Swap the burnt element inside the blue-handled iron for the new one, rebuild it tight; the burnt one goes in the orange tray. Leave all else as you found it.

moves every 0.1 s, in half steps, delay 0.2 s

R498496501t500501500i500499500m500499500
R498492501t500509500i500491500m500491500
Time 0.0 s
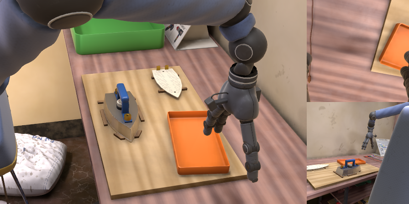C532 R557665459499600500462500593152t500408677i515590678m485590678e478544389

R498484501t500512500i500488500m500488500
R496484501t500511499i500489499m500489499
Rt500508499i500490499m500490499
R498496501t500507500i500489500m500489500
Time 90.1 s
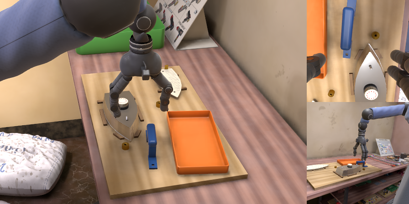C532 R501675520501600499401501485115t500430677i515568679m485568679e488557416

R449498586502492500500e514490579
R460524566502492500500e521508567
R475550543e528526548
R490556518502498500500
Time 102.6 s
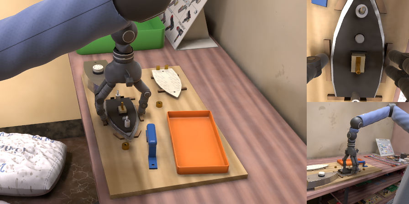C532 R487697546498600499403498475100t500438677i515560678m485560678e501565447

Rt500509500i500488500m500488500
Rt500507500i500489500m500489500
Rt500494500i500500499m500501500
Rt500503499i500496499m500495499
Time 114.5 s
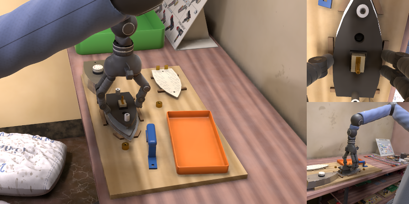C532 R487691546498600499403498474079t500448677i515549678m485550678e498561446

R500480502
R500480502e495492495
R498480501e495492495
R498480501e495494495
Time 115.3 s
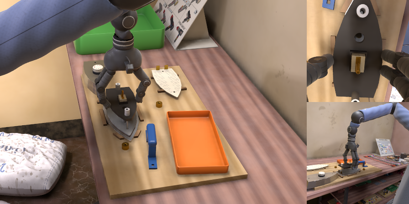C532 R487686546498600499403498474079t500448677i515548678m485550678e497559445

R498482501e497496493
R498482501e495496495
R498480501e495496495
R496480499e496496493
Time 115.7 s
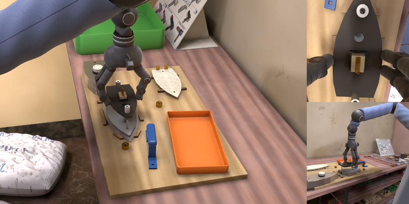C532 R487684546498600499403498474079t500447677i515548678m485550678e496557445

R496482499e497496493
Re499500496
hold
R498494501
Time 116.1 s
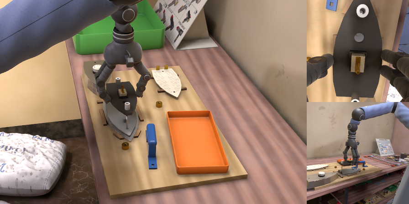C532 R487681546498600499403498474079t500447677i515548678m485550678e495556444

hold
R497494495
R497494487500502500500
R498494475500506500500
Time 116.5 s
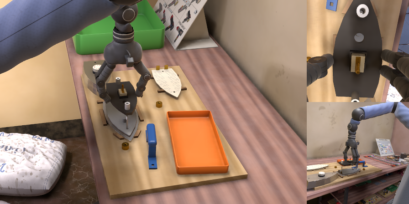C532 R487681546498600499403498474079t500447677i515548678m485550678e495556444

R499492463500508500500e496506458
R499494451500510500500e492506447
R498494440500512500500e491510434
R498496430500516500500e487514423
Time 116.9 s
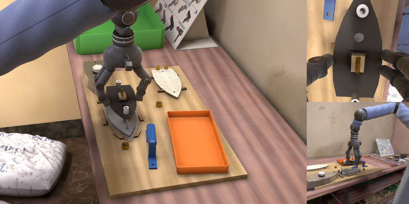C532 R487681538498600499402498479079t500447677i515548678m485550678e494557435

R501496420500518500500e483518414
R500496416498520500500e481520409
R498494413498522500500e477524406
R498496413498522500500e475526406
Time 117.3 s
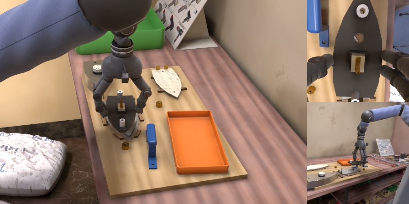C532 R488682522498600500400498492079t500447677i515548678m485550678e491560418

R500500414500524500500e471530405
R500506414500524502500e470534409
R500510414498524501500e470540411
R499514418498522500500e469546413
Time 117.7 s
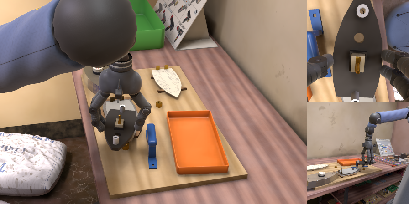C532 R488684503497600501400497509079t500447677i515548678m485550678e485566398

R499518418498522500500e467550414
R499516418498522500500e463552413
R500516416498522500500e459556414
R500514422498520500500e460558418
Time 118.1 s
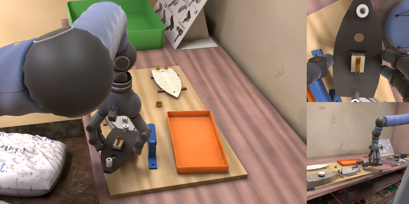C532 R488688487497600501403497523079t500447677i515548678m485550678e480574384

R499514428498516500500e460556427
R499516442498512500500e467550441
R498522458498510500500e477542458
R499524477498508500500e491530477
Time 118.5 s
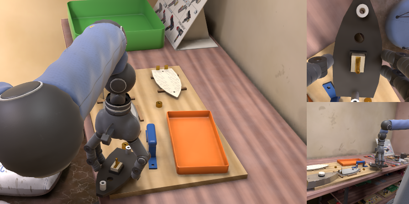C532 R489692471497600501407497536079t500447677i515548678m485550678e471585368

R498522491e498520489
R498516500e501514496
R498510501e501512496
R498502501e499510496
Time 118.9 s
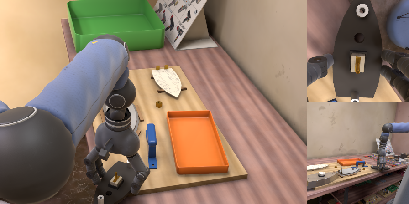C532 R489699466497600500408497540079t500447677i515548678m485550678e469592363

Re497508493
hold
hold
hold
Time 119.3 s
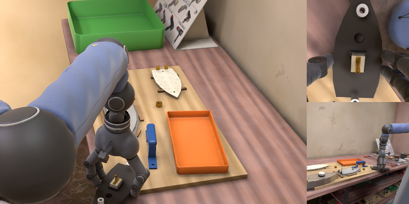C532 R489700466498600500408498540079t500447677i515548678m485550678e470592363

R498492501500500500500
hold
R498494501
hold
R498492501500500500500
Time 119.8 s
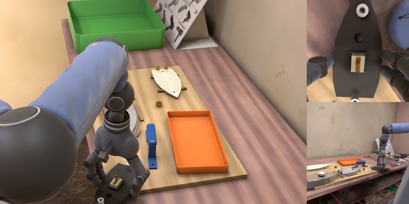C532 R489700466498600500408498540079t500447677i515548678m485550678e470592363

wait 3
R498500501t500521498i500483498m500482498
R498502501t500506500i500495500m500495500
Rt500499500i500501500m500501500
R498500501t500498500i500502500m500502500
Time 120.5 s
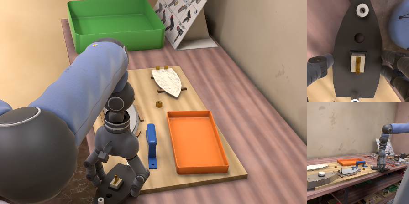C532 R489700466498600500408498540080t500447677i515549678m485550678e470592363

R498492501t500497500i500503500m500503500
R498480501t500496500i500505500m500504500
R498474501t500492500i500510500m500508500
R496474501t500495500i500508500m500506500
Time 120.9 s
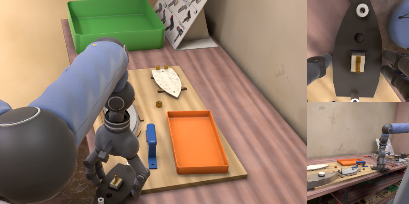C532 R489699466498600500408498540087t500443677i515552678m485554678e470592363

hold
R498492501
hold
hold
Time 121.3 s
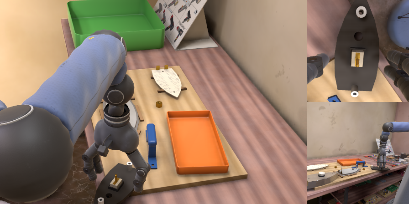C532 R489696466498600500408498540098t500438677i515559678m485559678e469591363

R498478501500498500500t500506500i500496500m500497500
R498460510500494500500t500514500i500488500m500489500
R497454540500488500500e510460527
R499460574500480500500i500488500m500489500e531438559
